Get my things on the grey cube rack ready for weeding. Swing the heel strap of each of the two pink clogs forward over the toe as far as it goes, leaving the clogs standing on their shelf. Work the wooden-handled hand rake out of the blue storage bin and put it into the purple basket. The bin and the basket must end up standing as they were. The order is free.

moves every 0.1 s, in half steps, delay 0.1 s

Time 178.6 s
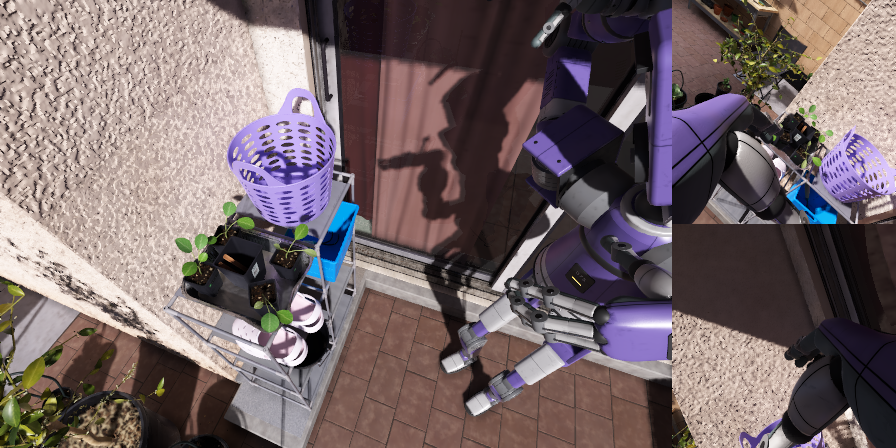C553 R568563402414540467451458576096t515488623i521606624m504606625r487607622e629602457 L557585298477548585591480536096t515512623i521394624m504394625r487393622e612621231

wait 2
R496500495502498499500
R487502490505496498500e483494501
R480504485510494498500e470492502
R470506478514490496500e462490504
R464508473517486494500e453488503
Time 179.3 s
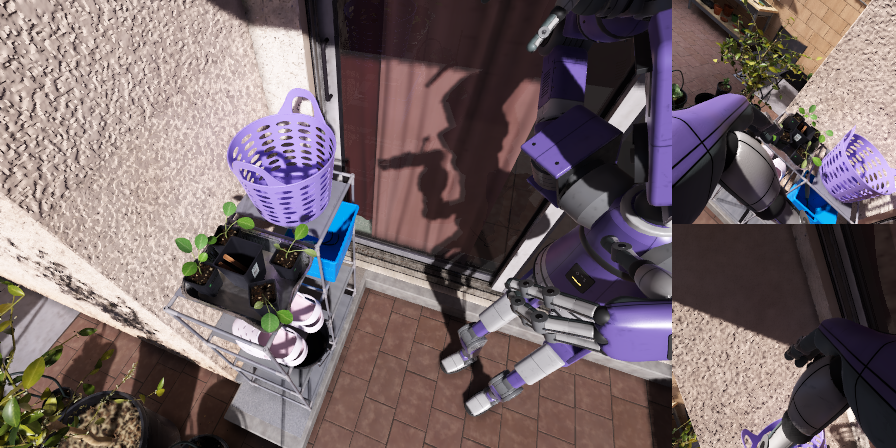C553 R565564399416543466448455572096t515488623i521606624m504606625r487607622e626601457 L557585298477548585591480536096t515512623i521394624m504394625r487393622e612621231

R458512470518484492500e443488504
R452516467518482492500e435492503
R445520465521480493500e426498502
R441528465521478493500e419506501
R439532466518478492500e415514501
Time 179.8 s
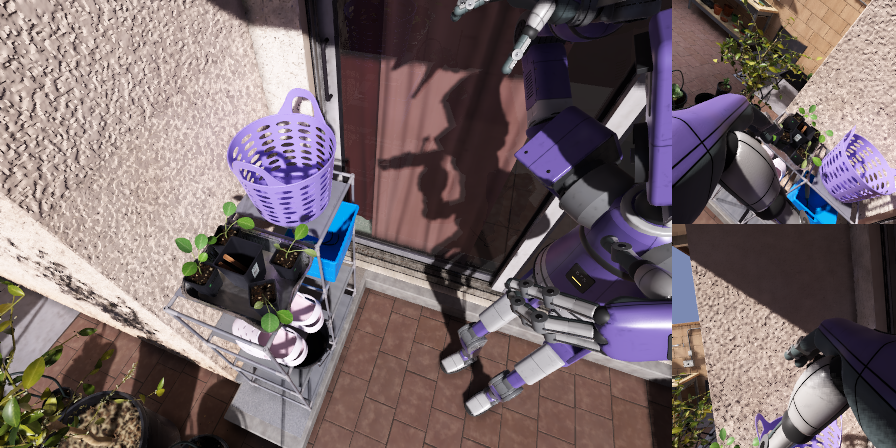C553 R552568391426555462434447553096t515488623i521606624m504606625r487607622e610598457 L557585298477548585591481536096t515512623i521394624m504394625r487393622e612621231

R438538469517476490500e414522499
R436544474516476491500e416534498
R434552479514478492500e419548499
R433558488514482492500e429556499
R435564496511484491500e436568498
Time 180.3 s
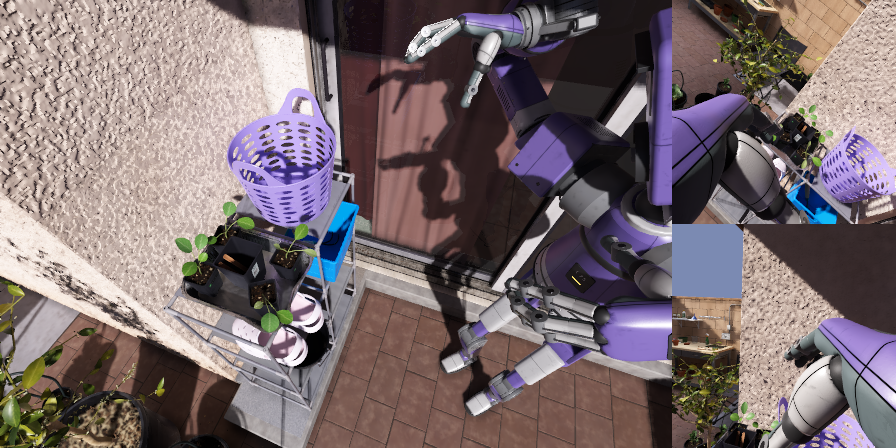C553 R535581383440567458420447530096t515488623i521606624m504606625r487607622e588606457 L557585298477548585591481536096t515512623i521394624m504394625r487393622e612621231

R437566506509486491500e451576502
R439574514507490492500e462582504
R443578525507494492500
R448586534507498490500
R453584543507502490500e505582506 Le500498500
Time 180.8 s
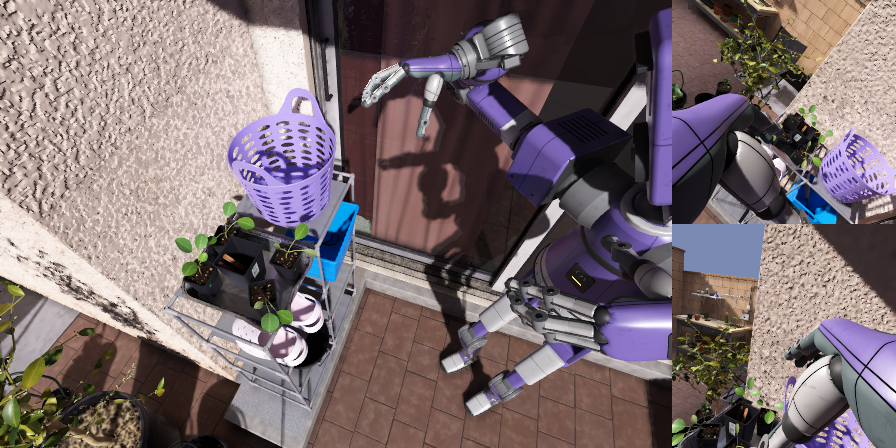C553 R519601387450575458414452517096t515488623i521606624m504606625r487607622e576626458 L557585298477548585591481536096t515512623i521394624m504394625r487393622e612621231

R461584550509506491500e519572507
R468584556511508491500e531564510
R480578557512510492500e537558510
R486576561512510492500e543550507
R492570561512512492500e548540509
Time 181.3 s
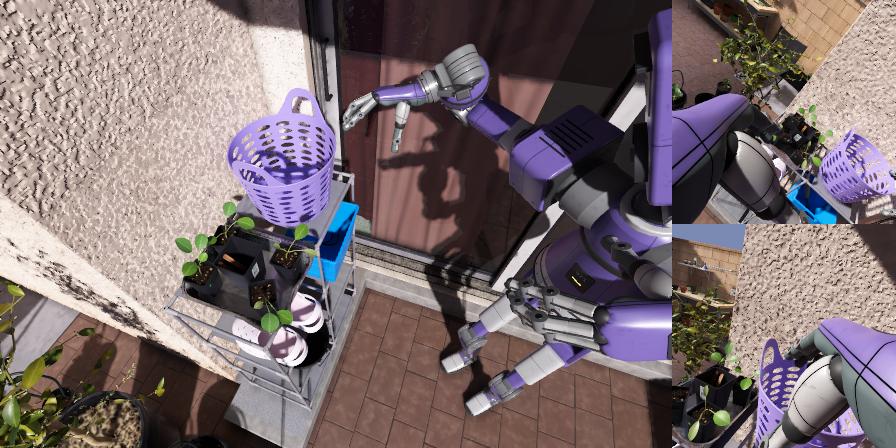C553 R511623402454583468411458519096t515488623i521606624m504606625r487607622e581645460 L557585298477548585591481536096t515512623i521394624m504394625r487393622e613621231

R498562558512512492500e544530506
R502552554512510492500e539524504
R503542547512508492500e536514506
R505536540511508495500e536510506
R506524528507506497500
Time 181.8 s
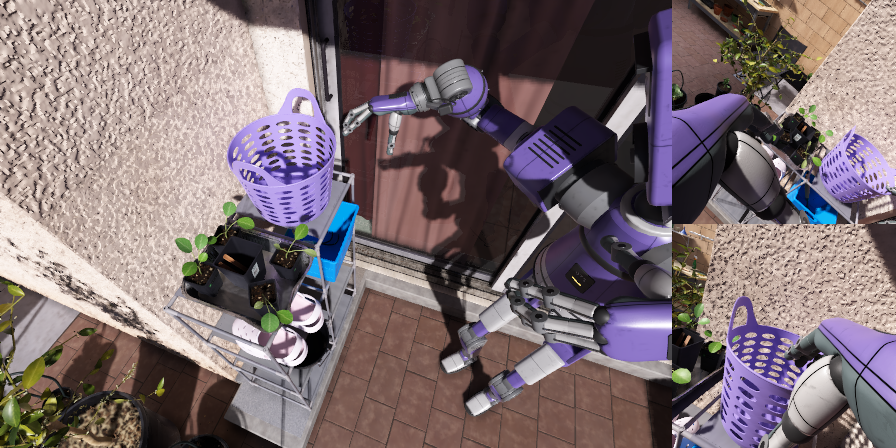C553 R511638417457588481411461523096t515488623i521606624m504606625r487607622e593654462 L557585298477548585591480536096t515512623i521394624m504394625r487393622e613621231

R505514520505504498500
R502510510
hold
hold
R505514506499502498500t500501501i500499501m500498500r500498500
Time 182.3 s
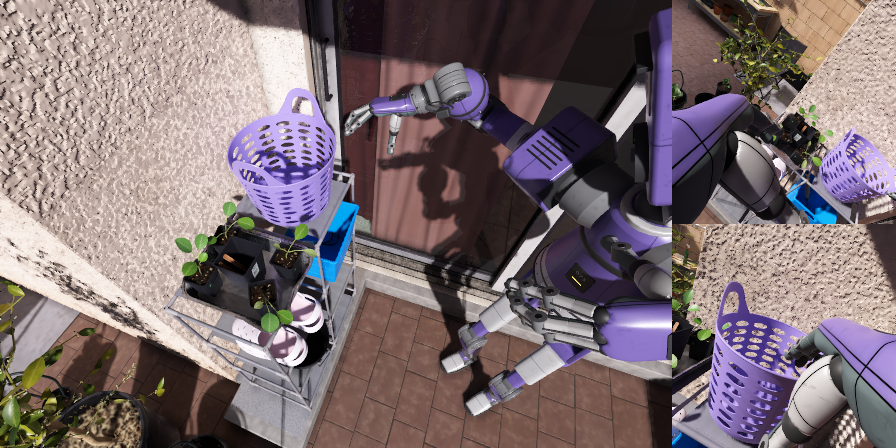C553 R512641421458589485411462524096t515488623i521606624m504606625r487607622e597656462 L557585298477548585591480536096t515512623i521394624m504394625r487393622e613621231

R510532513498502495500t500507501i500493501m500493500r500493500
R512552521497502493500t500511501i500488501m500488500r500488500
R511568526496504491500t500514501i500486501m500488500r500488500e548534494
R506586528496504491500t500513500i500488500m500488500r500488500e556530493
R498598525499506492500t500512500i500489500m500488500r500488500e552532490
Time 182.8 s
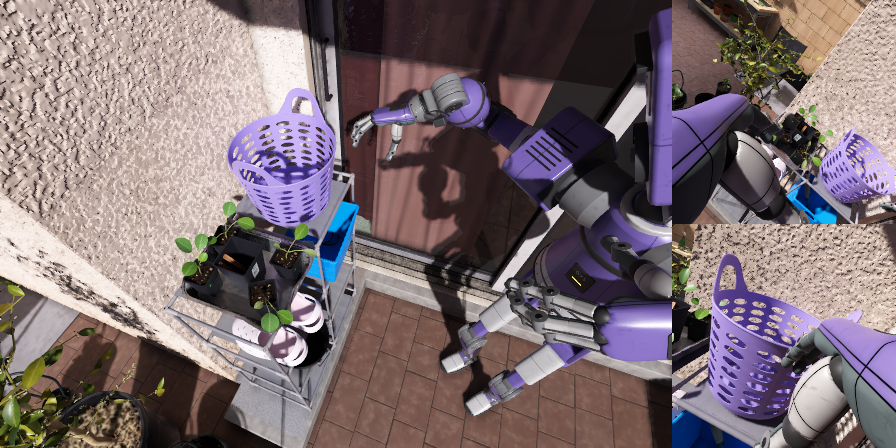C553 R514654426463591484409468527076t515501624i521591626m504593625r488593622e604662461 L557585298477548585591481536096t515512623i521394624m504394625r487393622e613621231

R490600517t500513500i500490500m500488500r500488500e542532486
R486596508504504500500t500506500i500490500m500489500r500489500e535528486
R491602500508504503500t500504500i500495500m500495500r500495500e534532483
R497604493510504507500t500503500i500497500m500496500r500497500e536538477
R508602483513504509500
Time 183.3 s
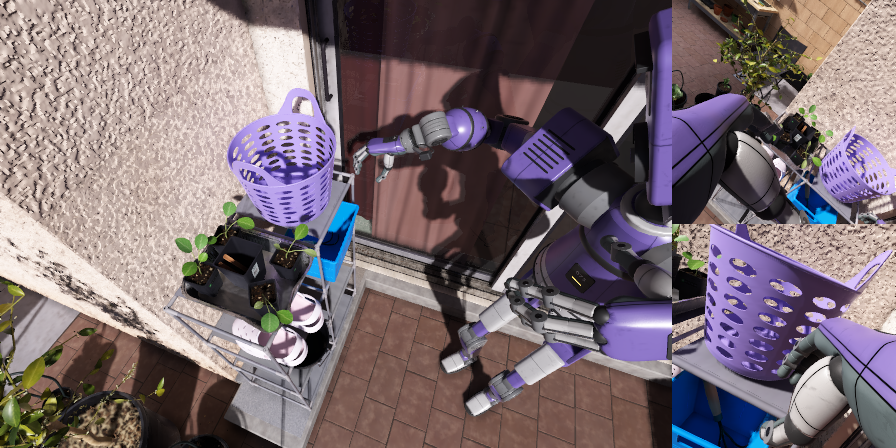C553 R512679429464592488410469529050t515514624i521578626m504578625r488578622e616670457 L557585298477548585591481536096t515512623i521394624m504394625r487393622e613621231

R516594477515504513500i500497500
R522594470515504513500t500509499i500494499m500497499r500499500
R522588470515504513500t500501500i500499500m500499500
R514576476518504516500i500502500
R499566483521504517500m500501500
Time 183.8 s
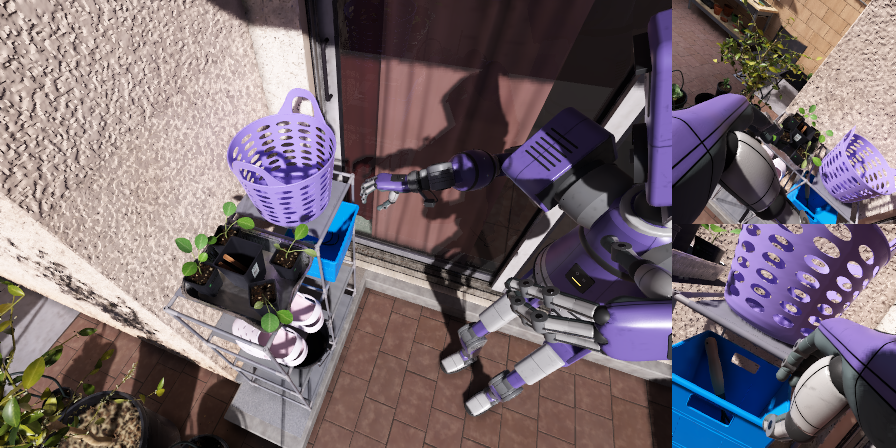C553 R516707423452588503416454528040t515520624i521574625m504575625r488577622e628686443 L557585298477548585591481536096t515512623i521394624m504394625r487393622e612621231

R474552492517506510500m500501500e490548443
R454540501513508499500e455534472
R451526509507510492500e442520493
R461514511502508490500e447508504
R481504506e472502506
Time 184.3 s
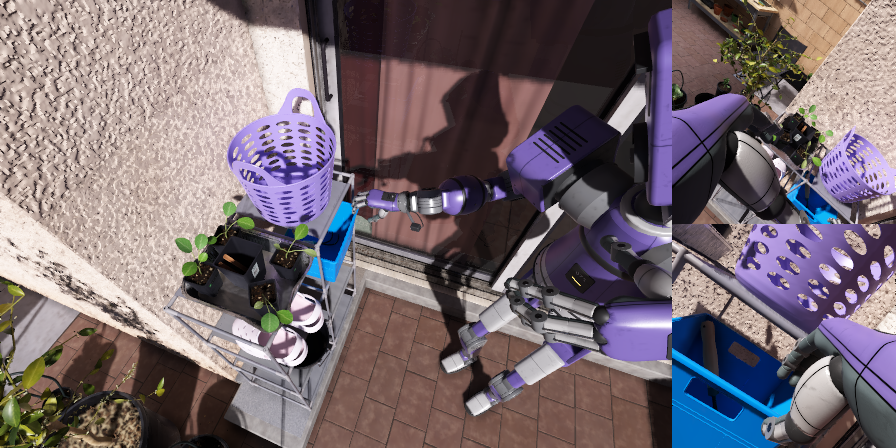C553 R507718422451586517419448527044t515517624i521576625m504576625r488577622e624698431 L557585298477548585591481536096t515512623i521394624m504394625r487393622e613621231

Re491498504
R501500502499500498500
hold
hold
R495512502t500503500i500497500m500497500r500497500
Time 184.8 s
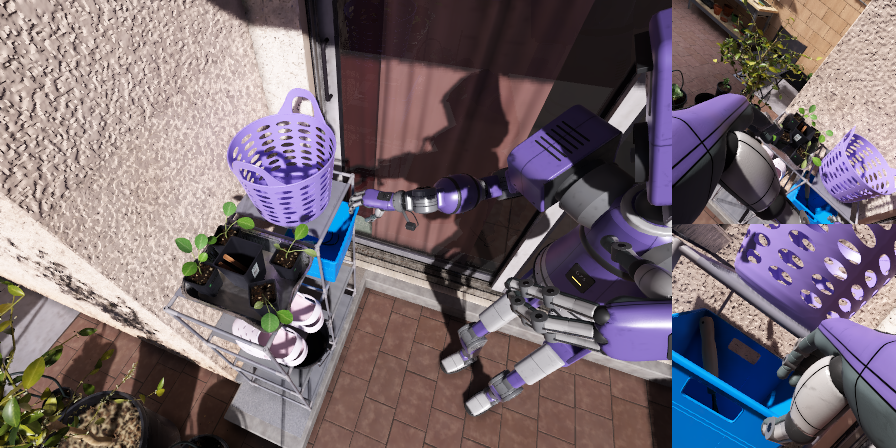C553 R506718423453587516418450528044t515517624i521576625m504576625r488577622e620698432 L557585298477548585591481536096t515512623i521394624m504394625r487393622e613621231

R488526503t500509500i500491500m500492500r500491500
R484538503498502501500t500504500i500498500m500499500r500494500
R483544506t501517496i500491498m500496499r500495500
R483540506t500502500i500496500m500496500r500497500
R483532506t500502500m500496500r500496500
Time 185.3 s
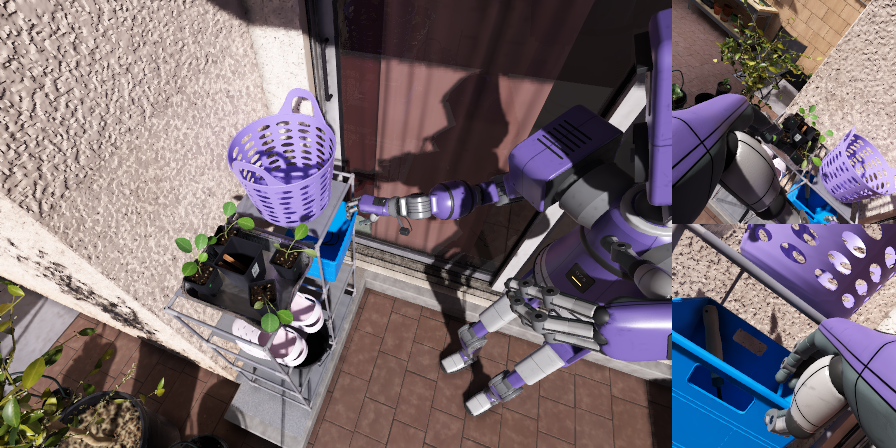C553 R502727424453587516418450529025t516529623i521568625m504571625r488569622e619700429 L557585298477548585591481536096t515512623i521394624m504394625r487393622e613621231

R486524504t499498502i500499501m500496501
R488522503t501508499i500495499m500498500
R494512501t502522493i500487496m500494498
R498504501t500499500i500501500m500499500
Ri500504502
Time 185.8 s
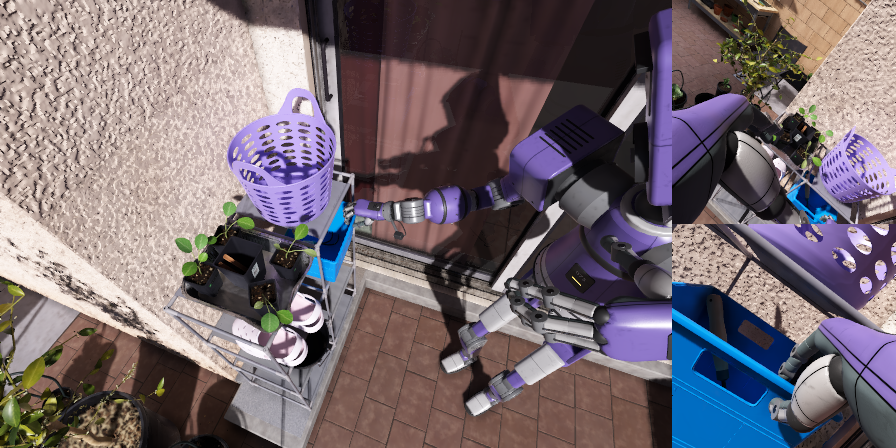C553 R499732425453587516418450529006t516541621i521558623m504564624r488566622e616702426 L557585298477548585591481536096t515512623i521394624m504394625r487393622e613621231

Rt499486504i500507502
Rt499498501i500499500m500498500r500497500
Rt500504500i500494500m500495500r500495500
Rt500506500i500495500m500495500r500495500
Rt500505500i500495500m500495500r500495500
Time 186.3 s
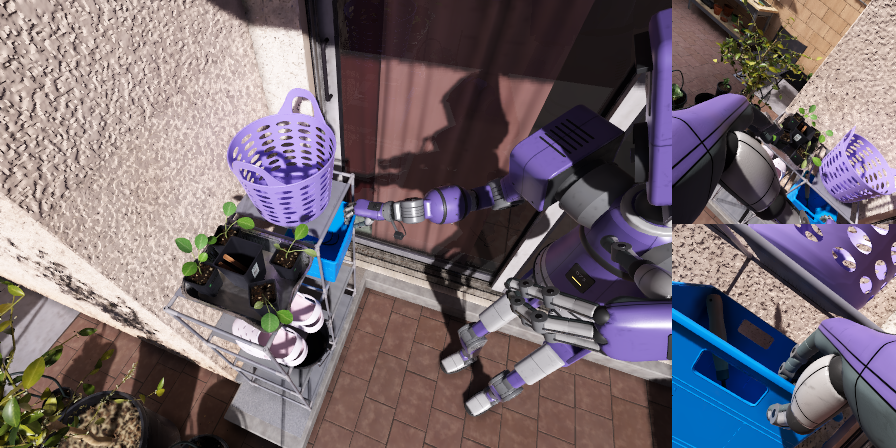C553 R499732425453587516418450529015t515532624i521561626m504562625r488562622e616702426 L557585298477548585591481536096t515512623i521394624m504394625r487393622e613621231

Rt500504500i500494500m500495500r500495500
Rt500504500m500495500r500495500
Rt500504500i500494500m500495500r500494500
Rt500504500i500497500m500495500r500499500
Ri500499499m500495500
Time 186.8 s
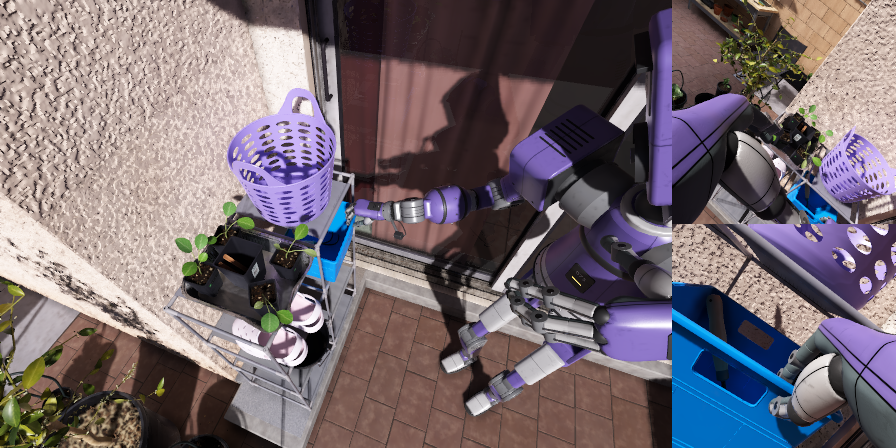C553 R499732425453587516418450529003t515537624i521555626m504556626r488556622e616702426 L557585298477548585591481536096t515512623i521394624m504394625r487393622e613621231

Rt500505498i500495498m500499499r500498499
Rt501510496i499492497m500498498
Rt501514494i499490496m500497497r500497499
Ri499491497
R502500499m500496498
R511500495501504502500
R520500491501506502500
R524498489500508500500
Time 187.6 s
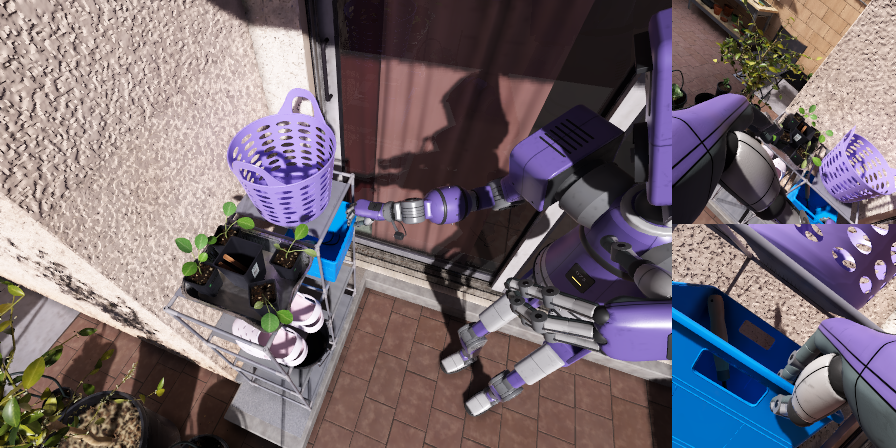C553 R500733425453587517419450530000t515539624i521553626m504554625r487555622e617702425 L557585298477548585591481536096t515512623i521394624m504394625r487393622e613621231

R524498489500510500500
R524500489501508502500
R526500489501508502500
R526498489502508499500
R520498491502508499500
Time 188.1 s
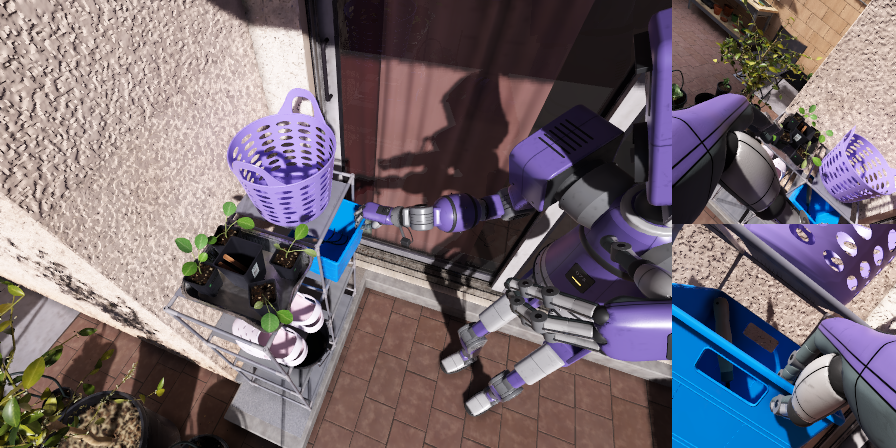C553 R507733422454586520421450536000t515539624i521554626m504553625r487554621e623705418 L557585298477548585591481536096t515512623i521394624m504394625r487393622e613621231

R511498495
R504498498
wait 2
Rt501510497i499493497m501498499
Rt500503499i500497499m500499500
Rt500499500i500501500m500501500r500501500
Rt500499500i500502500r500502500
Rt500499500i500502500m500502500r500503500
